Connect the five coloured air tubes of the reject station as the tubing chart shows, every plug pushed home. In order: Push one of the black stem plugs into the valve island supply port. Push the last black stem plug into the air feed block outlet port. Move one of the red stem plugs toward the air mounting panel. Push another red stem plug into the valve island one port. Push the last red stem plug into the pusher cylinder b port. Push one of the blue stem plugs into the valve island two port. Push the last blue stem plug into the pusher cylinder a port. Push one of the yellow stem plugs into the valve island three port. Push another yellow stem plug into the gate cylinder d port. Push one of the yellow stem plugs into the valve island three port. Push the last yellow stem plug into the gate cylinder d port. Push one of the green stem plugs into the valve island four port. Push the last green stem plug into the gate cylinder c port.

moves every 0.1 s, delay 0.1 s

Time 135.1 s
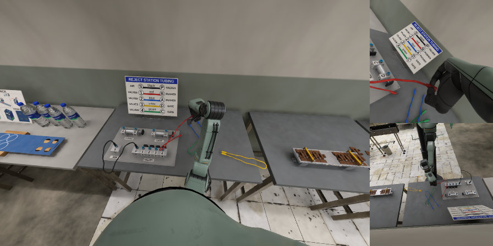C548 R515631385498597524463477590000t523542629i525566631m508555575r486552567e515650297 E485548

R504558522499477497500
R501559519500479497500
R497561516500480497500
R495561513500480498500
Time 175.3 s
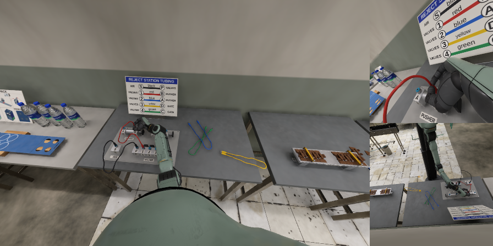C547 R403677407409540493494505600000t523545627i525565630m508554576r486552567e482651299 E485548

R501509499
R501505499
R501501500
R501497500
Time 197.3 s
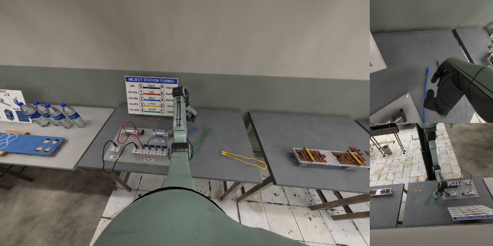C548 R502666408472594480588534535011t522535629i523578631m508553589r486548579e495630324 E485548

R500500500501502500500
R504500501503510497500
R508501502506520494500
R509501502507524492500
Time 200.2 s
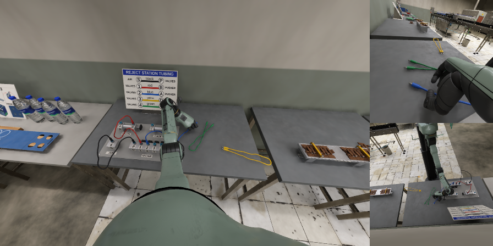C548 R513675408527591531573501432011t522535629i523578631m508553589r486548579e485629323 E485548

hold
hold
hold
R507502507
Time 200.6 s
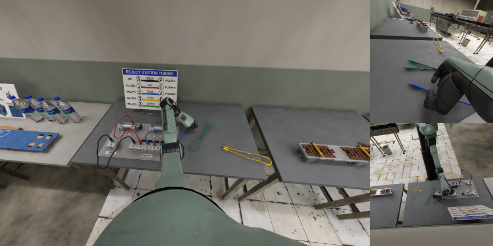C548 R513674408527591531573501432011t522535629i523578631m508553589r486548579e485629323 E485548

R514503513
R517504516499501500500
R516507516
R512512513
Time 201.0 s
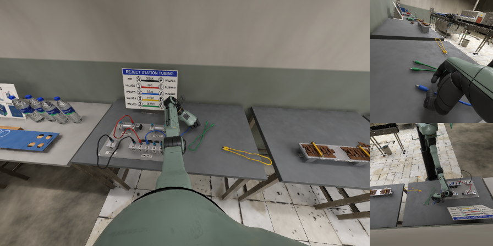C548 R519676414528591530573500431011t522535629i523578631m508553589r486548579e487623328 E485548

R508516508500501500500
R504514503
R501509501
R499505500
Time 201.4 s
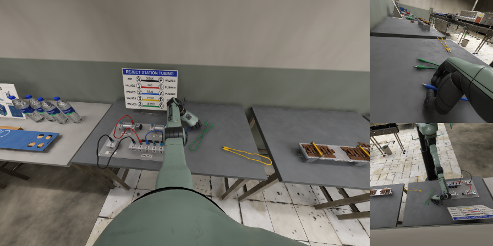C548 R523683416529591529572500431011t522535629i523578631m508553589r486548579e489614334 E485548

Ri500500499
hold
R500501500
Rt500501500i500498500
Rt500504500i500496500
Ri500496500
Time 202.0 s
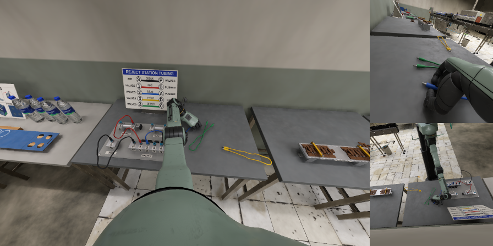C548 R522683417528591530572500431011t522535628i523577630m508553589r486548579e489613335 E485548

Ri501495500
Rt500502500i501495500
Ri501495500
Rt499502500i500495500
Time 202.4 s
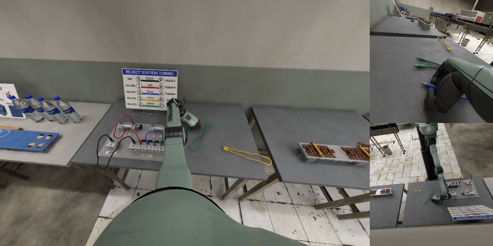C548 R522683417528591530572500431004t523539628i524571630m508553589r486548579e489613335 E485548

Rt499503500i500495500
Rt500503499i500497498
Rt501512494i502489493m500500497r500500497
Rt503520488i504482487m500500496r500500496
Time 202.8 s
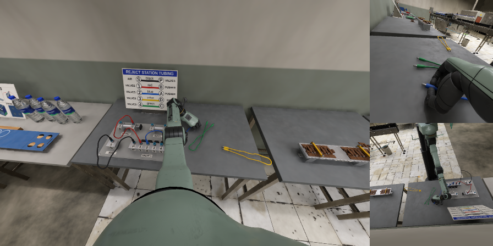C548 R522683417528591530572500431001t522540629i524568631m508553589r486548579e489613335 E485548

Rt502517491i503485490
Rt502514494i503487493m500500496r500500497
Rt501510496i501490495m500500496r500500497
Rm500500496r500500497
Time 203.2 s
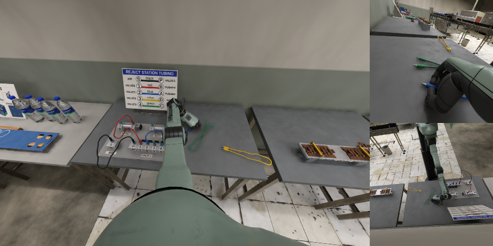C548 R522683416528591529572500431000t523542628i527567630m508553585r486548575e489613335 E485548

Ri498490495m500500496r500501497
Rm500500496r500501497
Rt502511495i502489495r500501497
R500498500t502510495i502490495m500500497r500501497
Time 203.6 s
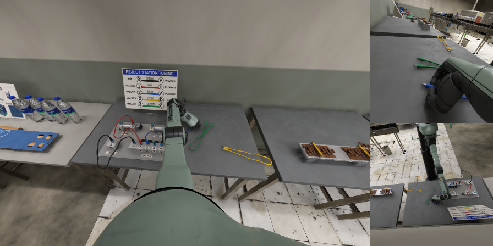C548 R522683417528591530572500431000t522542628i525567630m508553579r486549571e489613335 E485548

R500492500m500501497
R500485501499498498500r500501498
R500478500499494494500
R497473499499490490500
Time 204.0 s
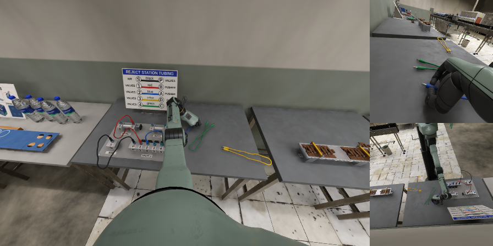C548 R522680417529591529573499432000t522542628i525566630m508554576r486550568e488615334 E485548

R495470497499487487500t502513494i502489494r500501500
R493466497499486486500t502516492i503486492
R490465496499485485500t503518490i504484490
R487463496499483485500t503520488i504482488
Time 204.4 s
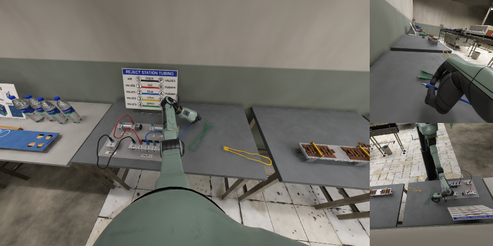C548 R521666416538586534583485447000t522542628i525566630m508554575r486551567e485627325 E485548

R484463495499481486500t504523487i505479486
R480462494499480486500
R476462494499479486500
R471465495499477487500
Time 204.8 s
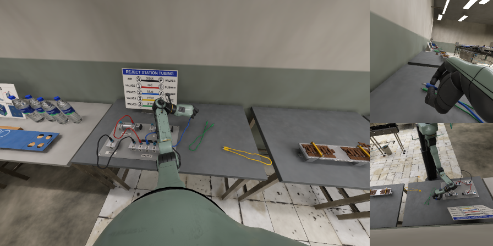C548 R514649414544578544590466472000t523543628i525567630m508554575r486552568e481639313 E485548

R466468496498475488500
R463471497498475489500
R461475497499475490500
R459478498499474491500
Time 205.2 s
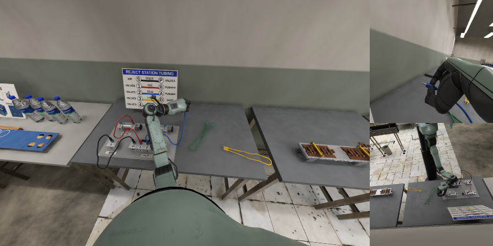C548 R499634413538573557586450506000t523543628i525567630m508554575r486552568e478647302 E485548

R458478499498474491500
R458479500498474492500
R457482500498473492500
R457482500497473492500
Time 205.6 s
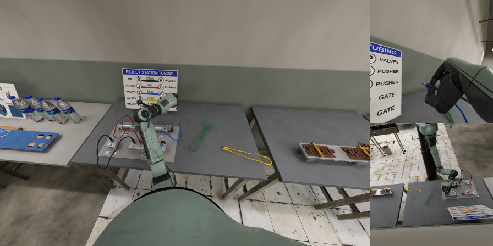C548 R480624413524571566570440539000t523543628i525567630m508554575r486552568e476651294 E485548

R457483499497473493500
R456483500498473494500
R456484500497474493500
R456483501497474493500
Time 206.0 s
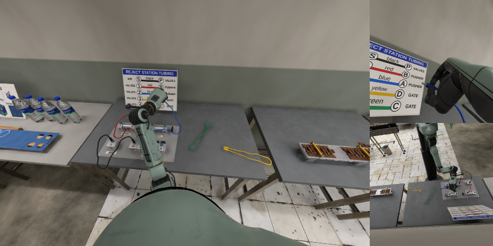C548 R460617413505573569541436565000t523543628i525567630m508554575r486552568e476652293 E485548

R455484501498473493500
R454484500498473493500
R454484500498473492500
R453485501498473492500
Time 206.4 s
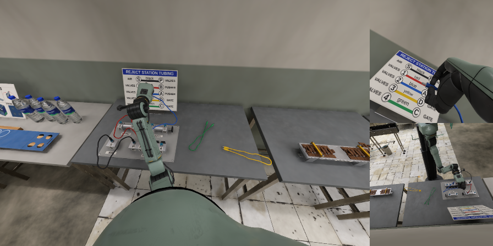C548 R439610413488576564504436577000t523543628i525567630m508554575r486552568e474648298 E485548

R452486501499474491500
R451487500500474491500
R450490498501474491500
R450494498502474490500
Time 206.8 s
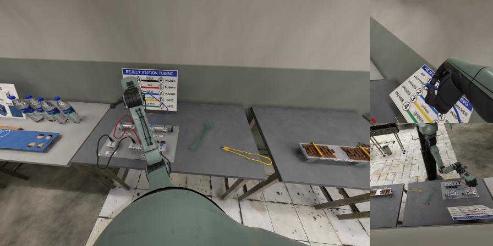C548 R418604412477580556465440572000t523543628i525567630m508554575r486552568e469640308 E485548

R450499498504475489500
R451507496505476489500
R456517494506476489500
R468530493509477488500
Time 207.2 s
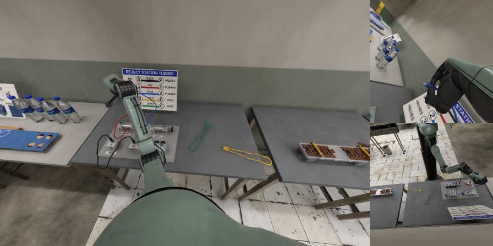C548 R395604411472582550432446550000t523543628i525567630m508554575r486552568e463632314 E485548

R479540493511478488500
R489546493512479489500
R495547493513480489500
R496547494515481489500
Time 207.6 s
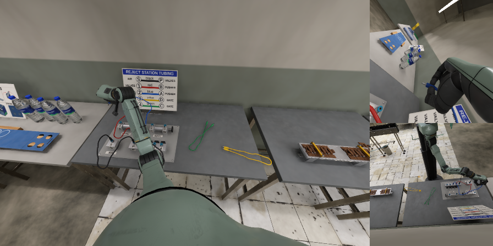C548 R385620408470579553411456515000t523543628i525567630m508554575r486552568e463633313 E485548

R496545495517482489500
R496543496518483490500
R496541498519484491500
R496538503520486492500
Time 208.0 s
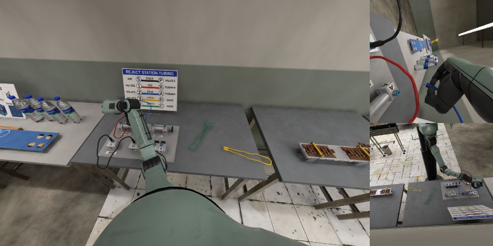C548 R383640406467569564406473480000t523543628i525567630m508554575r486552568e466638308 E485548

R495533506519488493500
R496524506515491495500t503523486i505478485
R498515504510494497500t502519489i504481488r500501499
R500507502t501515492i503485491m500501498r500501498
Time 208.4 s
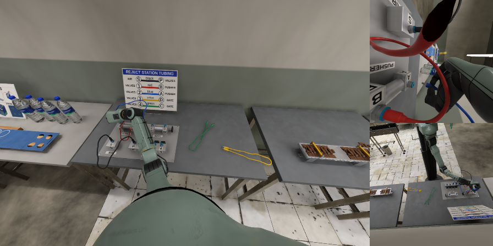C548 R381654408461554575409492458000t523543628i525567630m508554575r486552568e467641306 E485548

R500501500t501511495i502488494
Rm500500499
R500500500500500499500m500500501r500500501
R500500500
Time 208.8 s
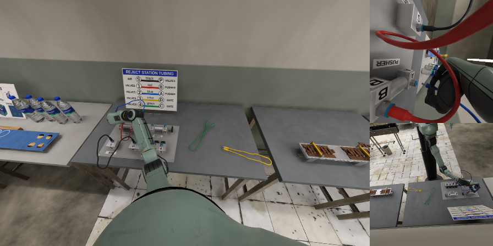C548 R380655409460551576410494456000t523542629i525567631m508555574r486552566e467641306 E485548

hold
hold
hold
hold
R498503504497499497500
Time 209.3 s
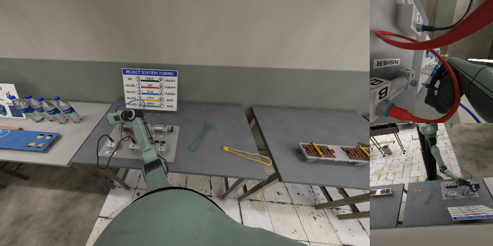C548 R380655409460552576410495456000t523542629i525566631m508555575r486553567e467641306 E485548

R496506508495498494500
R496507507495498494500t501513494i502487493m500499501r500499500
R498507503496499495500
Rt501512494i502488493
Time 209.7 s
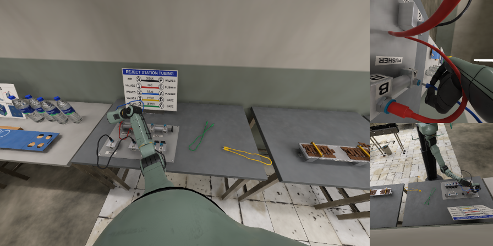C548 R379659411462559571411499454000t522542629i525566631m508554575r486552567e465635311 E485548

hold
hold
hold
hold
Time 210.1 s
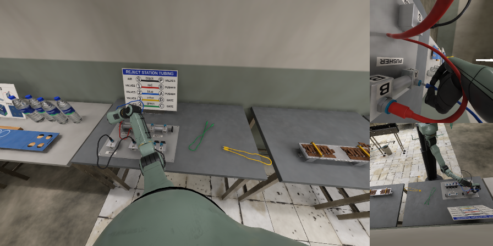C548 R379659411463560571411500454000t522542629i525566631m508554576r486552567e464634312 E485548

R500501500
R500503500
R500505500500499500500
R500505500
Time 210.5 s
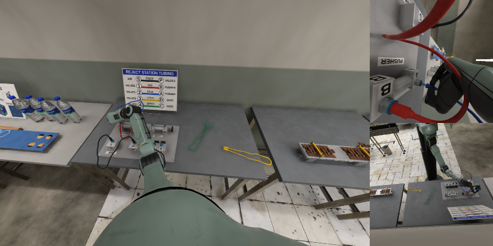C548 R379660411463560571411500454000t522542629i525566631m508554576r486552567e464635312 E485548

R500504500
R502504496500501501500
R504504493500501502500t502515493i503486492
R503504495500500502500t502517491i503484490
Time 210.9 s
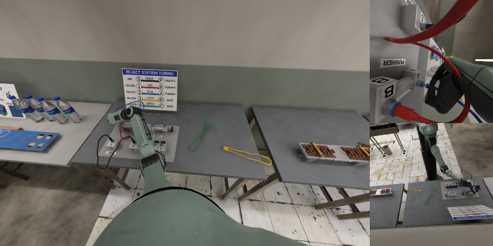C548 R380661410463560571411499454000t522542629i525566631m508554576r486552567e464636311 E485548

R501504498500500501500t503519489i504482488
R501503499t503521488i504479486
Rt504524486i504477484
Rt505525485i505476483
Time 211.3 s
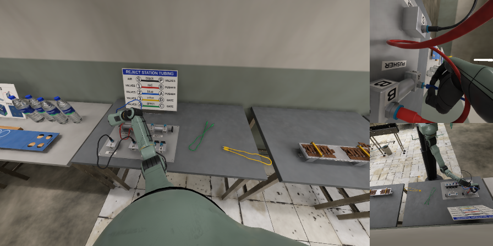C548 R380661410462559571411498455000t521542629i525567632m508554576r486552567e465637309 E485548

hold
hold
hold
R501504500
R501507500
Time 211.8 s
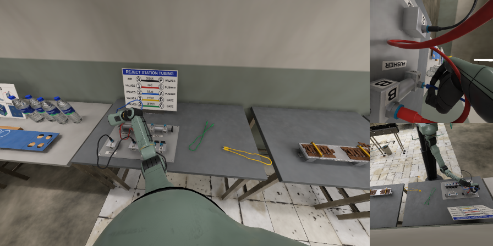C548 R380661410462559571411498455000t521543629i524567632m508554576r486552567e465637309 E485548

R501510500
R501512500
R501516500
R500518500
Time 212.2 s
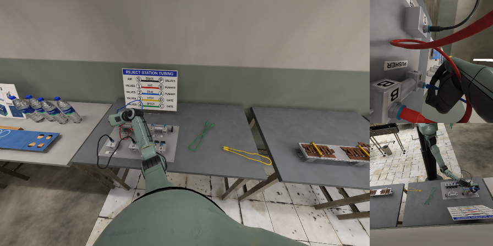C548 R380662410462558572411497455000t521543629i524567632m508554576r486552567e465638310 E485548

R500517500
hold
R500514500
R500513500
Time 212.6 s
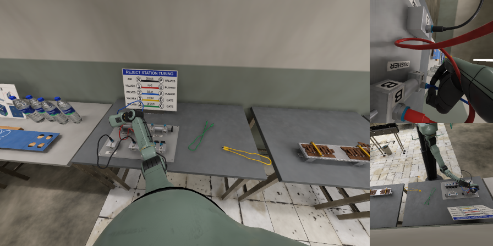C547 R380664410462558572411497455000t520543628i524567632m508554576r486552567e465638310 E485548

R500509500
R500504500
R500501500
R500498500
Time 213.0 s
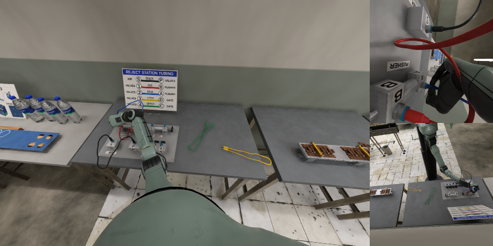C548 R380664410462559571411498455000t520543628i524567632m508554576r486552567e465638309 E485548

hold
R500498500t504523486i505478484
Rt503519489i504481487m500501499r500501499
Rt503515492i503485490m500501498
Rt502511495i502489494m500500499
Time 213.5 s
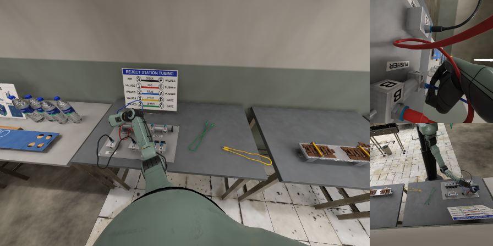C548 R380663409462559571411498455000t521543629i525567632m508554575r486552566e466638309 E485548

R500502500t500504498i500496498m500499500r500499500
R501506500t499500500i499500500m500499501r500499501
R501504500t500499500i500501500m500500501
R500502500t500499500i500501500
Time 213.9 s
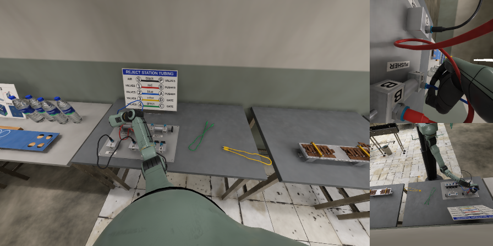C548 R380664410462559571411498455000t521541629i524568632m508554575r486552567e465638309 E485548

R500499499497500498500i500501500
R501494497494500497500t500497500i499503500
R502488496491500495500t501493500i499509499m500499504r500499503
R503483495488500494500t501490500i499510499m500498508r500499506
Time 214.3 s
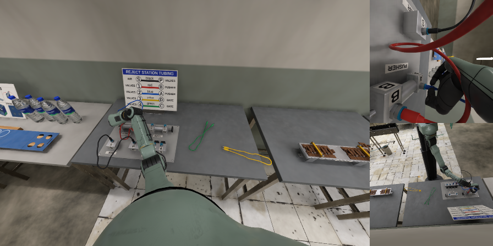C548 R381662408464564567411498455004t521539629i524570632m508554576r486552567e465637310 E485548

R505477491487500493500t501490501i499510499m500499510r500499507
R507471487487500493500t501490500i499509499m499499508r500499507
R508463485489500494500t500490501i499510499m499500506r500499506
R508456485491500495500t497490507i498510503r500498505
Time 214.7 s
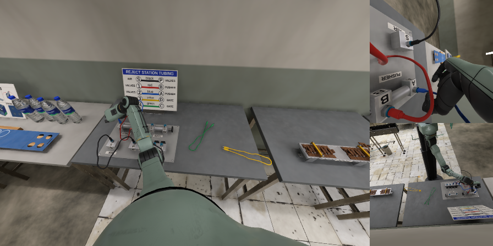C548 R384651403471579554411498455022t522527629i523583630m508552587r486550576e462630315 E485548

R507450487493500496500t496490513i498508508
R506447490495501498500t498490516i497511515
R510451492494505500500t500492512i499506515
R518458493492510502500t502496506m500500501
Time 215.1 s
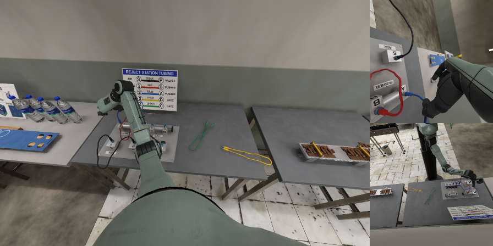C548 R387630397475585547410498457043t519513645i519598643m507552589r486548579e460623320 E485548

R532466491490516505500t501500502i500503504
R544474488488521506500t502500500
R553482487487522506500t501499500
R557489487487521506500t500499500
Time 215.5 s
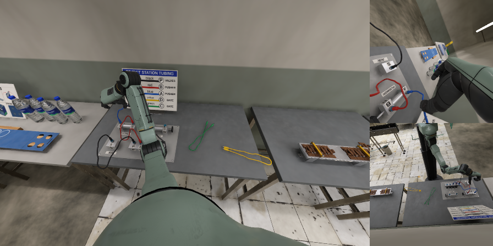C548 R403616392480590539402486484046t521511649i519602650m507552590r486548579e465624322 E485548

R559496487488520506500t498499500
R560501487489518505500
R560504488489517504500t499500500
R560506489490516504500
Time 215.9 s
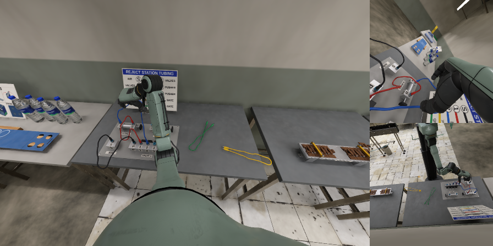C548 R429614386482594529404477516048t520510648i519602650m507552590r486548579e479633319 E485548

R560508489491515504500
R561510489491515504500
R560511489491514503500
R560512490491514503500
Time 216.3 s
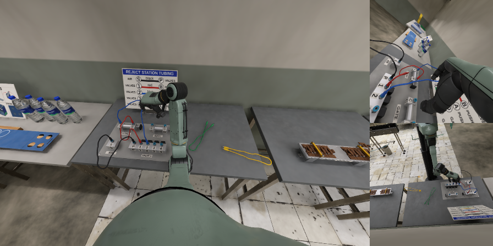C548 R456618381481596521413474541048t519510649i519602650m507552590r486548579e494641313 E485548

R560513492492514504500
R561514493493514505500
R561514494493514504500
R560516494493513504500
